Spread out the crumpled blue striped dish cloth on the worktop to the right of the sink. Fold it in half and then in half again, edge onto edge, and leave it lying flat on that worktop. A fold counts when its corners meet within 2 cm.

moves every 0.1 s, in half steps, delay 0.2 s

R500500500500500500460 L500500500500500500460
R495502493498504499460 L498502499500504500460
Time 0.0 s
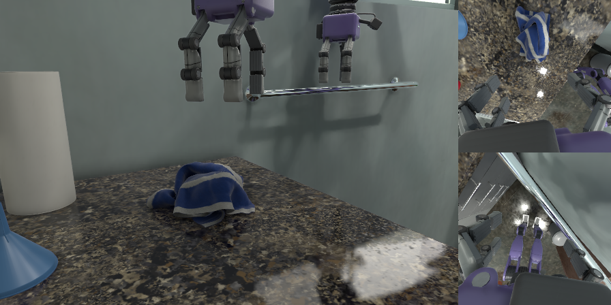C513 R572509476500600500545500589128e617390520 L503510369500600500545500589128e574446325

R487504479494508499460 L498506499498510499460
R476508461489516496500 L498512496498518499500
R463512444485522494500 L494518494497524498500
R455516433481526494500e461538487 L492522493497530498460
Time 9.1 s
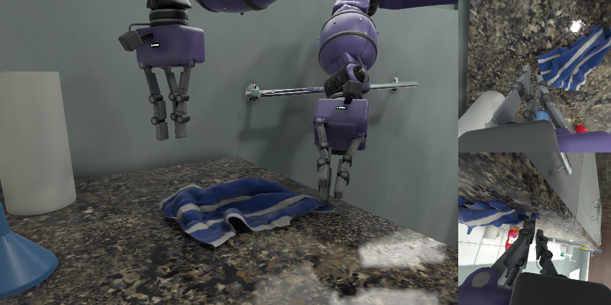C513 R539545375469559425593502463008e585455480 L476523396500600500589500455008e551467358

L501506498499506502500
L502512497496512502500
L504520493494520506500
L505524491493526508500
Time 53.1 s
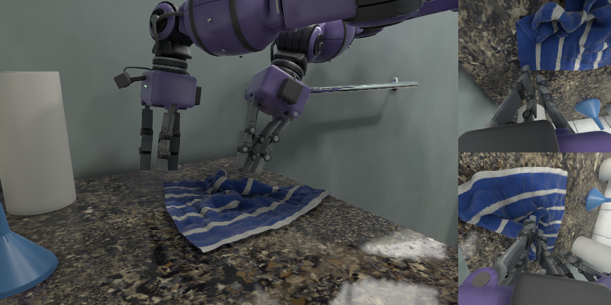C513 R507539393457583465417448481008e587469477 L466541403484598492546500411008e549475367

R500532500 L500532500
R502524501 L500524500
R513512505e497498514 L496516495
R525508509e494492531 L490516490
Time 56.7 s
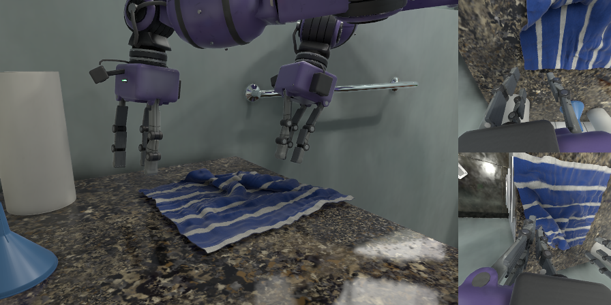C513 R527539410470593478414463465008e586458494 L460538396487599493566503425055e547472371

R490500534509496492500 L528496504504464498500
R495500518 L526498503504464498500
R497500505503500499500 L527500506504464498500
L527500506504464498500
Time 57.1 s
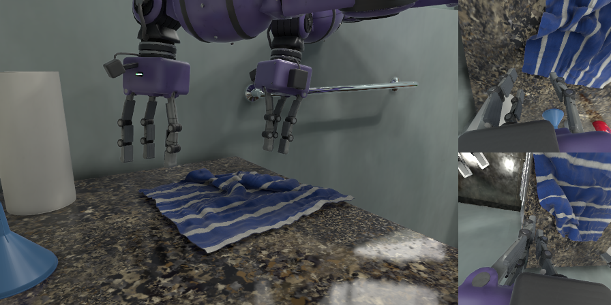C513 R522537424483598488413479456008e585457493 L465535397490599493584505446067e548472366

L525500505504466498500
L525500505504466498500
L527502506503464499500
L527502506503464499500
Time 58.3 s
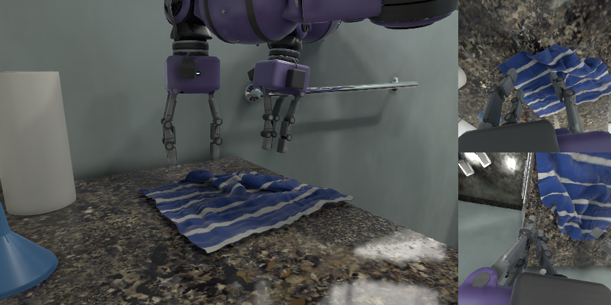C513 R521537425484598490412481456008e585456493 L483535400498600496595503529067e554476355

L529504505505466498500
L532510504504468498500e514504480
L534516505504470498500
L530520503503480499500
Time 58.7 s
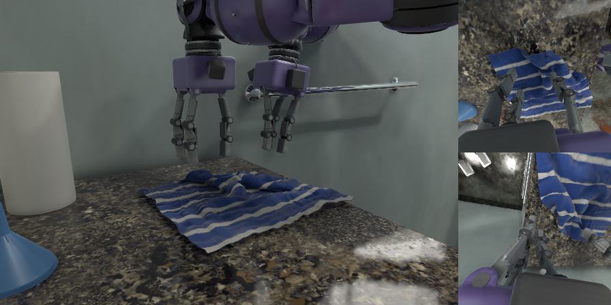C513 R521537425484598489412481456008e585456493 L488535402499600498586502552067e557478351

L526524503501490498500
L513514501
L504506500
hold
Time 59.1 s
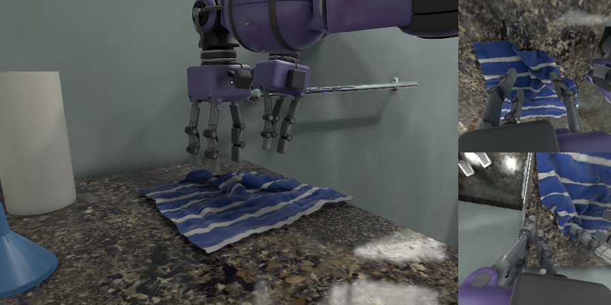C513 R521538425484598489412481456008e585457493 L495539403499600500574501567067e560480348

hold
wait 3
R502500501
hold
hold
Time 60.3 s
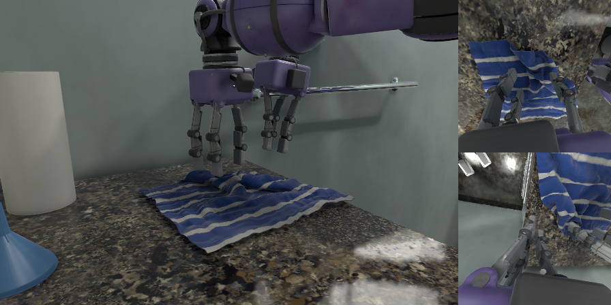C513 R521537425484598490412481456008e586456493 L496540403500600500574500567067e560481348

L497532498
L497526498
L498514499
L500504500
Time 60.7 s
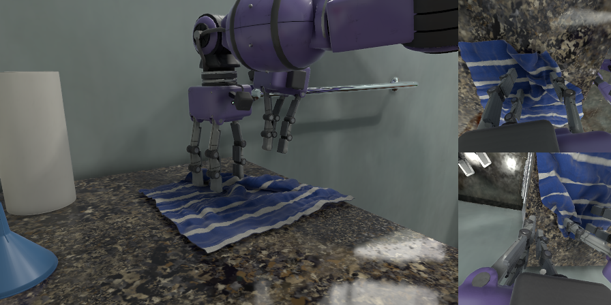C513 R521538425484598490412481456008e585456493 L495548402500600500574500567067e560484349

hold
L500500500500500500490
L500500500500500500490
L500500500500500500490
hold
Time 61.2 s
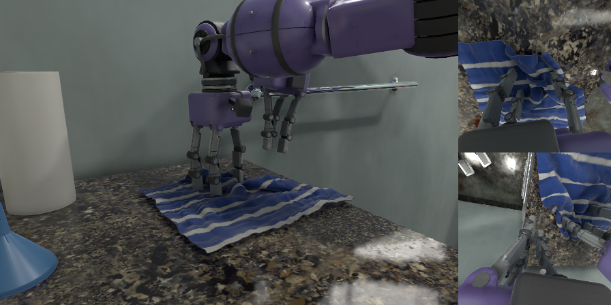C513 R521537425484598490412481456008e585456493 L495550402500600500574500567067e561485349

L500500500500500500495
hold
hold
hold
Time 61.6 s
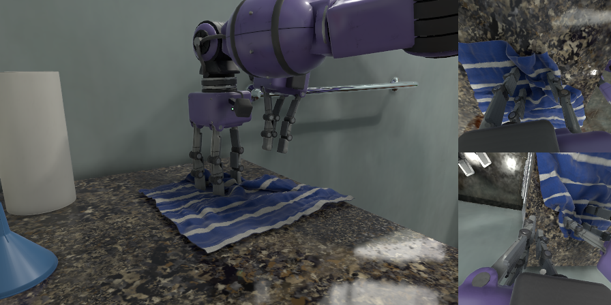C513 R521537425484598490412481456008e585456493 L495550402500600500574500567053e561485349

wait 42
L500500500500500500490
L500500500500500500490
L500500500500500500490
hold
L500500500500500500490
hold
hold
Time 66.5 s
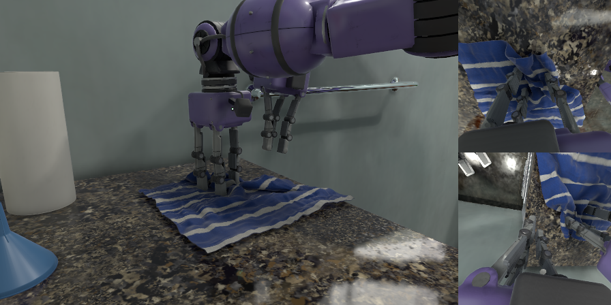C513 R521537425484598490412481456008e585456493 L495550402500600500574500567043e561485349

hold
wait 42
L500500500499500502490
L500500500499500502490
L500500500500500500490
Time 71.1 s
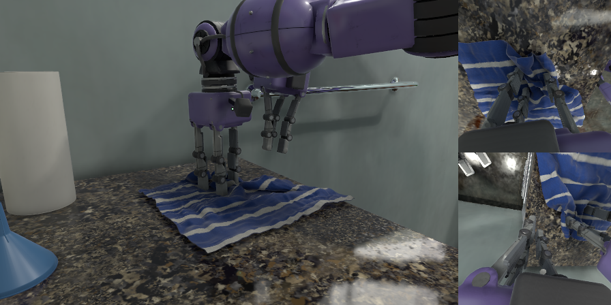C513 R521537425484598490412481456008e585456493 L495550402500600500574500567040e561485349

L500500500500500500490
hold
L500500500500500500497
hold
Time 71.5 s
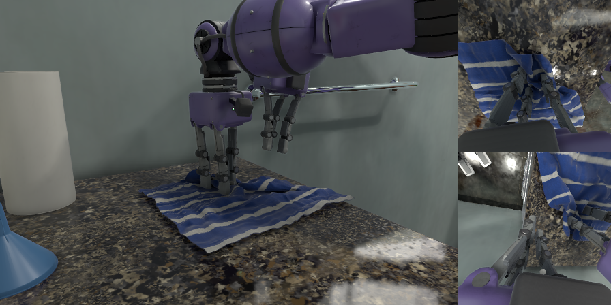C513 R521537425484598490412481456008e585456493 L495550402500600500574500567027e561485349

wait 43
L498500499500500500490
hold
hold
hold
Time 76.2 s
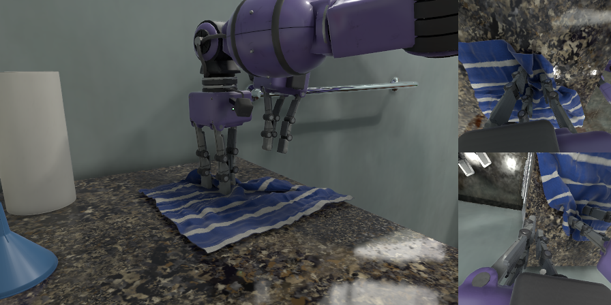C513 R521537425484598490412481456008e585456493 L495550402500600500574500567024e561485349

L502500501500500500497
hold
hold
L498500499500500500494
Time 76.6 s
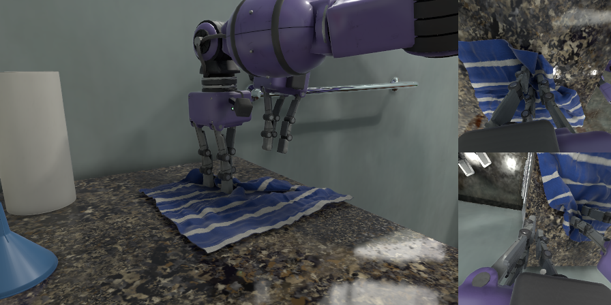C513 R521537425484598490412481456008e585456493 L495550402500600500574500567011e561485349

L498500499500500500494
L500500500
hold
hold
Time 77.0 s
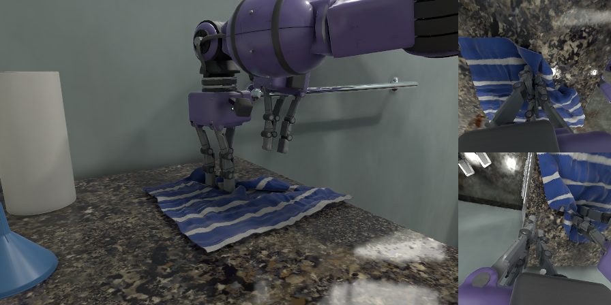C513 R521537425484598490412481456008e585456493 L495550402500600500574500567000e561485349

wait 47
L500498500
L501484498
L499468497
L498454495
L498448492
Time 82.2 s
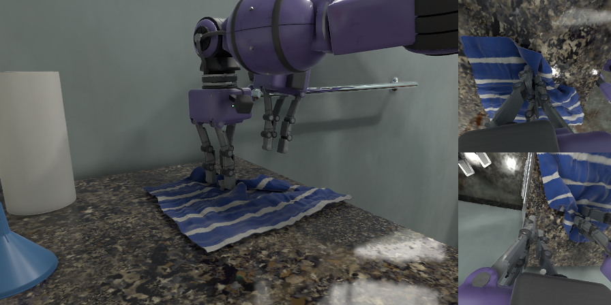C513 R521538425484598490412481456008e585456493 L495547402500600500574500567000e561484348

L498442487
L499442486
L498450487
L499464490
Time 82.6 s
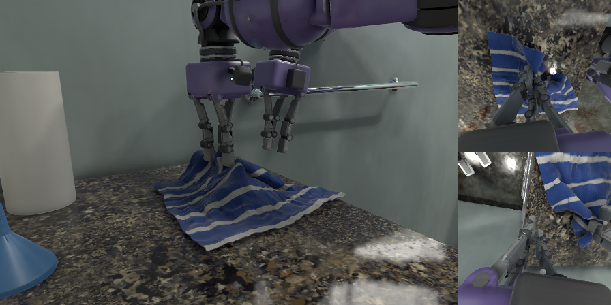C513 R521537425484598489412481456008e585456493 L495536400500600500574500567000e560479346

L498480495
hold
hold
hold
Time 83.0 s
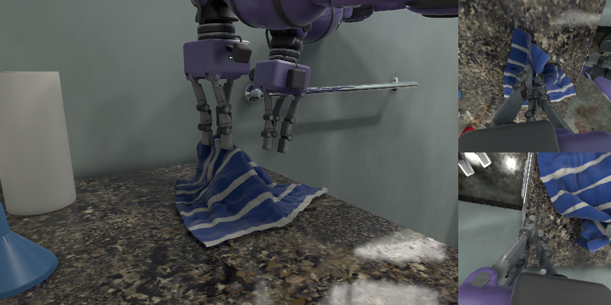C513 R521538425484598489412481456008e586456493 L495529398500600500574500567000e560475345

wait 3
L493502487
L485504473
L480508463
L480516463
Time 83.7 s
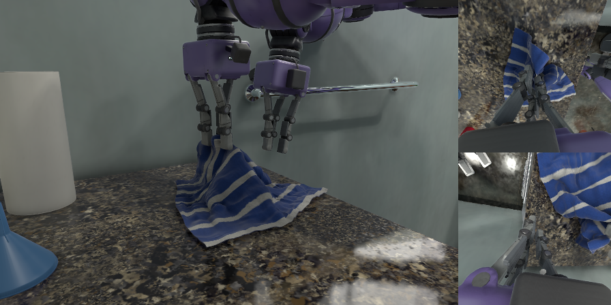C513 R521537425484598489412481456008e585456493 L495529398500600500574500567000e560475345

L481526464
L484534468
L488538473
L490540476
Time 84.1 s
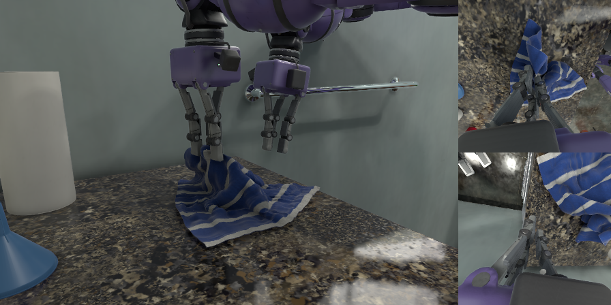C513 R521537425484598490412481456008e586456493 L490532390500600500574500567000e561475343

L491538479
L493534484
L495530488
L496526491500500500536
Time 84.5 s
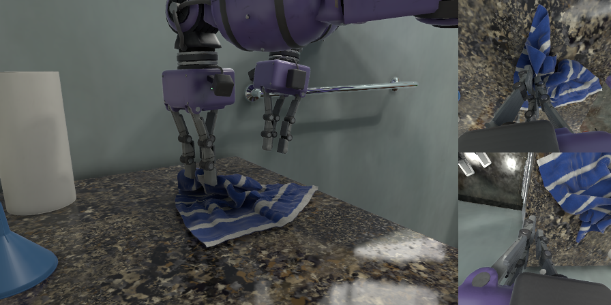C513 R521537425484598489412481456008e586456493 L487541384500600500574500567000e562478343

L498514495
hold
hold
hold
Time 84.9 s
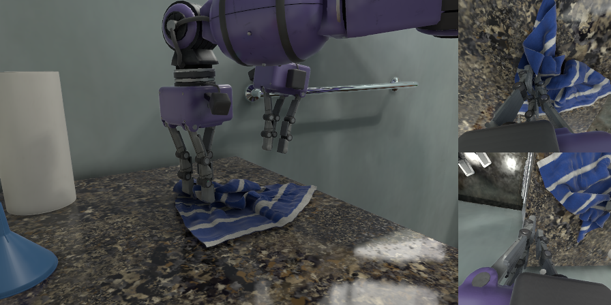C513 R521538425484598490412481456008e585456493 L487546382500600500574500567000e562480344

hold
hold
hold
hold
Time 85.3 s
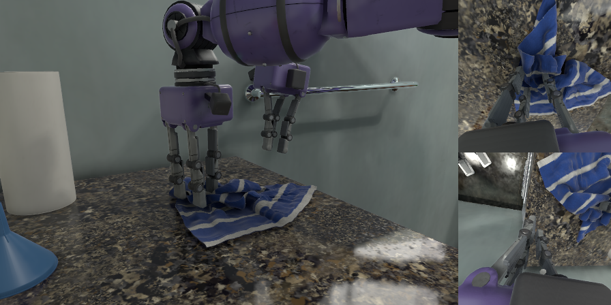C513 R521537425484598490412481456008e585456493 L487546382500600500574500567036e562480344

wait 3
L500486500
L500468500
L500446496499498502500
L502436488497494501473
L502444469496484502500e506462478
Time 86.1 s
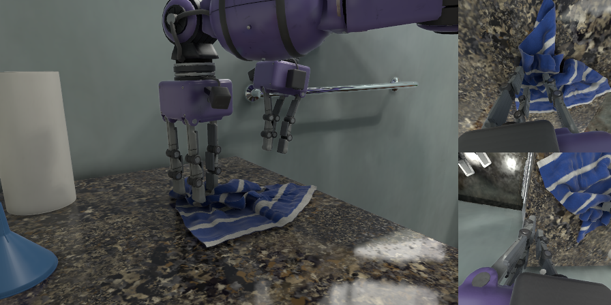C513 R521538425484598490412481456008e585456493 L487543382500600500574500567036e562478343

L502464453495474504500
L503484442494470503500
L504496440494468503500
L501498441493468505500
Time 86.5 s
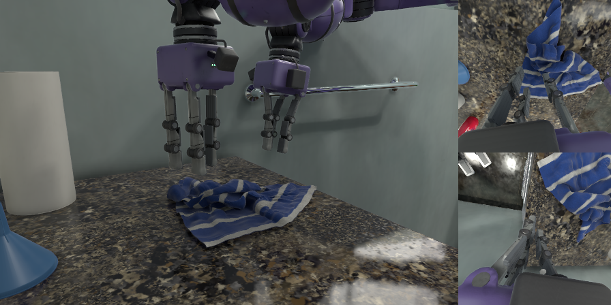C513 R521537425484598489412481456008e586456493 L487531375497600497565504575036e564471338

L501498441493468505500
L503500446494472503500
L503500451494474503500
L502500464495480502500
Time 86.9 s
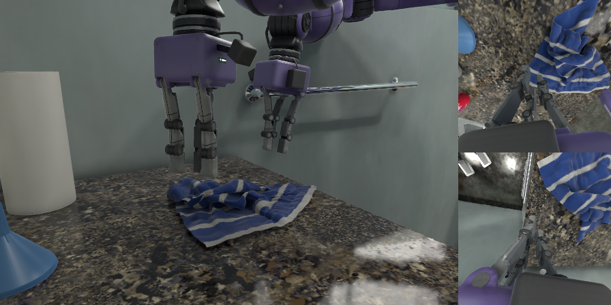C513 R521538425484598489412481456008e586456493 L488531364496600492548509587009e567468333

L501500478496488502500
L500500488
hold
hold
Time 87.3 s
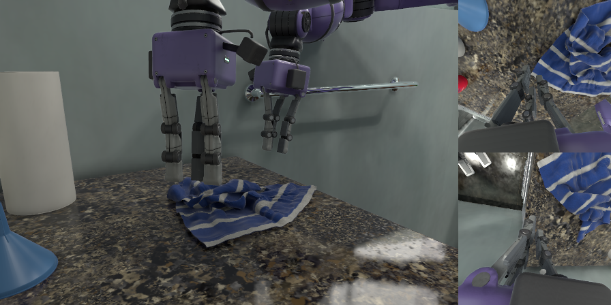C513 R521538425484598489412481456008e586456493 L488531354496599487531514594009e569467331

hold
R506494485495500502500 L501500510501494498500
R513490468489498507500 L504500518502486497500
R521484447481498512500 L505500528504478498500
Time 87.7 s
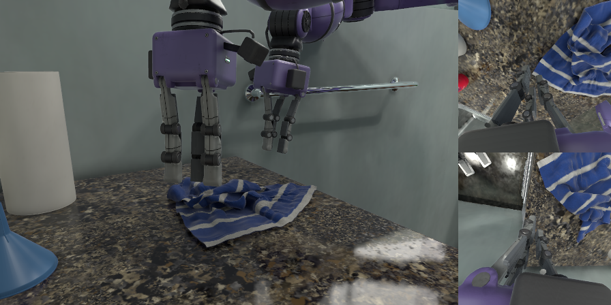C513 R521537425484598489412481456008e586456493 L488531354496599487530514594009e569467330

R529480429475498516500 L506500538504470498500
R535478418471498516500e503500520 L507500545506466497500
R537484415471498516500 L507500545507466495500
R536504417476500514500 L507500545506466494500
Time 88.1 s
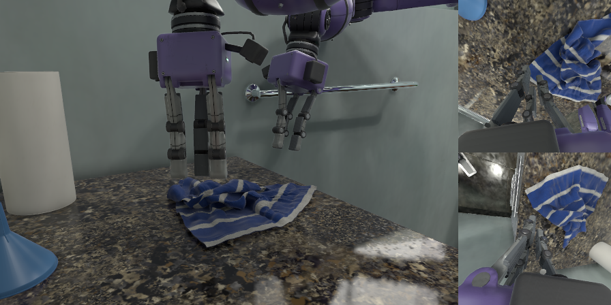C513 R527533412475593474416465459008e586456497 L489531361500599489512511599009e567469333

R533524425483500509500 L507500545505464496500
R523530447491498504500 L508502546506464497500
R512524470 L507500545506464497500
R505514487 L507500545505466496500
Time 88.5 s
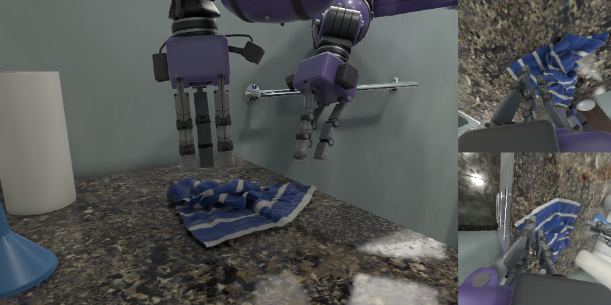C513 R534535395467585460419452465008e586460496 L491531371505600495485506599009e564472338

L506500547505466496500
L507500548507464495500
L507502548507464495500
L506506550506466497500
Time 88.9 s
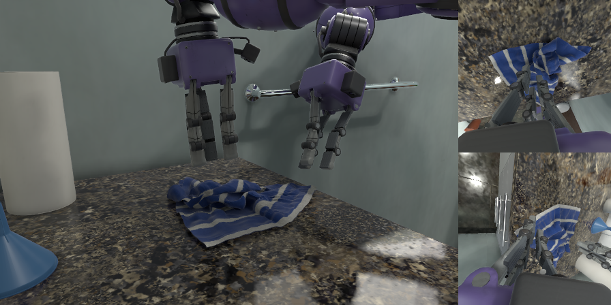C513 R535538392467585459420452465008e586463493 L492531381509600501459503591009e562476342

L506512554506466497500
L508524562506468497500e494520519
L510534563504474498500
L507534548501484498500
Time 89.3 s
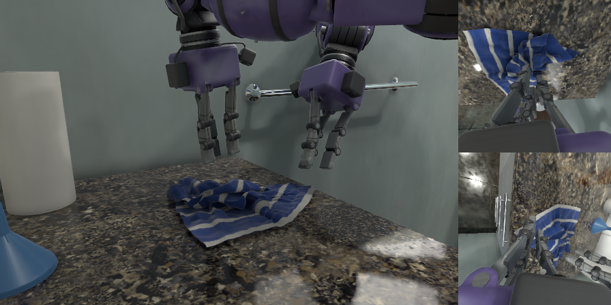C513 R535538392467585459420452465008e586463493 L494533393511599508436500577009e561480346

L504528530503494499500
L501514514
L502506504
hold
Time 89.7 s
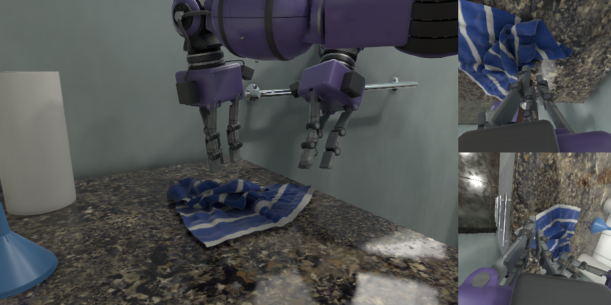C513 R535538392467585459420452465008e586463493 L495539402511599511429500570009e560484350

hold
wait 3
L498498499
hold
hold
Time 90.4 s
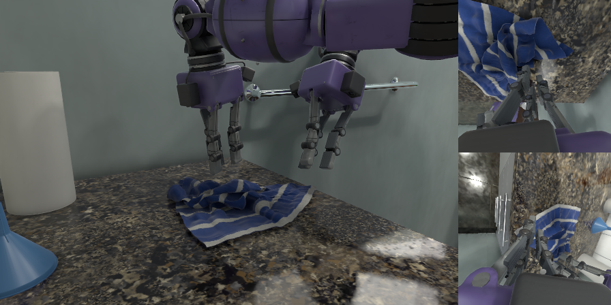C513 R535538392467585459420452465008e586463493 L495540402511599511429500571009e560485351

hold
R501512498 L502512504
R503526495 L505524507
R506534494 L507534508
R505534496 L503534506
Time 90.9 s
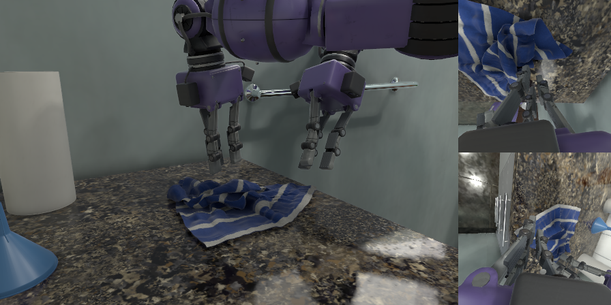C513 R535539392467585459420452465008e586464493 L495540402511599511429500571009e560485351

R501530498 L502532504
R501526498 L500526500
R500522500 L498522499
R501518498 L499520502
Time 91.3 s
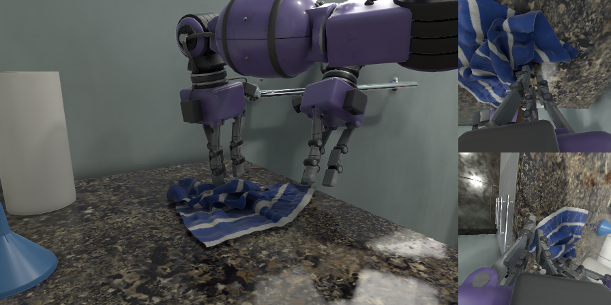C513 R536545391467585459420452465008e587469491 L496547404511599511429500571009e561489352

R502514497 L500516516
R502510492 L503516536
R503506486 L508516551
R506502481 L516516557
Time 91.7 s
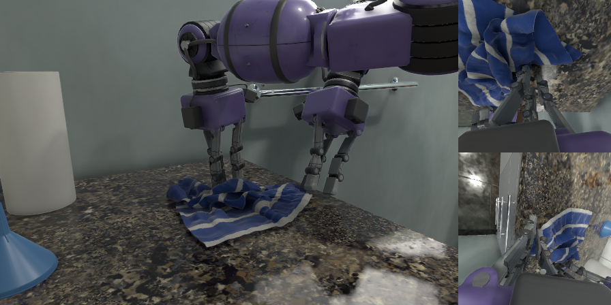C513 R537549390467585459420452465006e587471490 L496549405510599511429500570008e560490353

R512500475 L529514555
R512500470 L537514553
R513500468e498498476 L539514549
R514500467e499498474 L540514550
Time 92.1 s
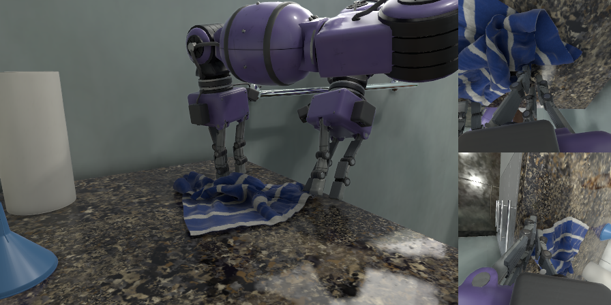C513 R538550387467585459420452465006e587472487 L498549414510599510429500570008e559492358

R514500467e500500475 L540514550
R514500467 L541514549
R513500468 L543514550
R516500468 L541514549
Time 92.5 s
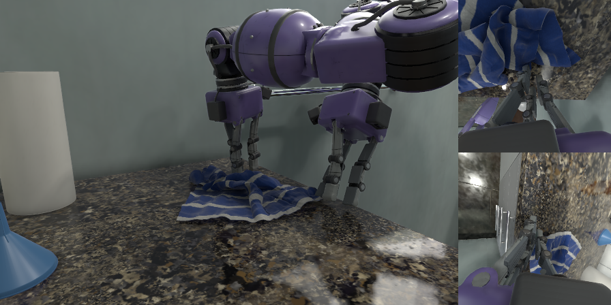C513 R542550380467585459420452465006e587472481 L505549425509599510429500570008e559495360

R513500473 L536514541e498502508
R508500477 L529514535e495490502
R501502489 L519514520e497494501
hold
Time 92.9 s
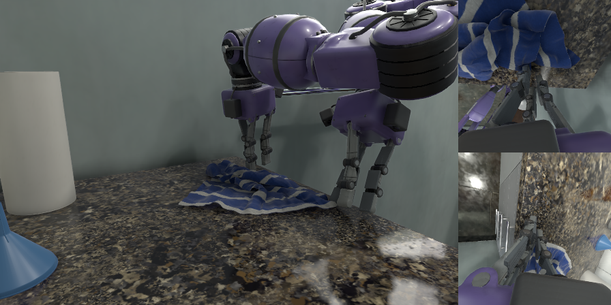C513 R546550372467585459420452465006e587473476 L514549435509599510429500570008e559496363

R500502500
hold
L503512502
L503504502
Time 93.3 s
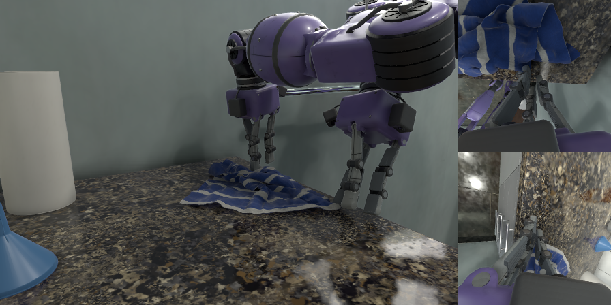C513 R547550371467585459420452465006e588473474 L516549438509599510429500570008e558495363

L502492501
L499478497
R498498499 L491462495
R500490500 L482446487
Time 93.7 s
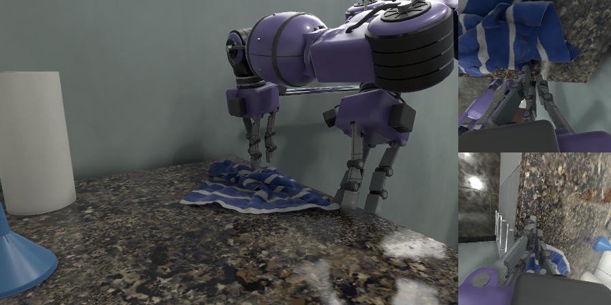C513 R547550371467585459420452465006e588473474 L516548438511599511429500571009e558495363

R501480503 L473438478500504500500
R498474515 L462450453498512499500
R498472531500502500500 L454470430498518499500
R494470556499506497500 L451486417500520500500
